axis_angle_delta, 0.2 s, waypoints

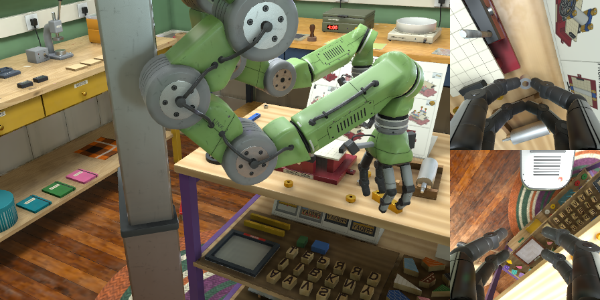R 346 -188 184, 0 0 -100, -3 100 0, 48, tips 18 -32 146, 18 32 147, -18 32 146, -18 -32 147. L 551 302 121, 5 -9 -99, 92 40 1, 12, tips 19 14 145, 18 -13 145, -18 -5 142, -18 7 143. Base. Camera -131 -965 715, 18 88 -43, 98 -21 -4

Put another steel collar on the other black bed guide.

right position: 0.0 0.0 0.0; rotation: 0.61 -0.79 0.09 0.1; gripper: 4.8; thumb: 0.0 -0.1 0.0; index: 0.0 0.0 0.0; middle: 0.0 0.0 0.0; ring: 0.0 0.0 0.0
left position: -4.1 2.5 3.7; rotation: -0.08 0.30 0.95 2.7; gripper: 0.0; thumb: 0.0 -1.0 -0.4; index: 0.0 1.5 -0.6; middle: 0.0 0.7 -0.3; ring: 0.0 -0.9 -0.4
base: 0.0 0.0 0.0
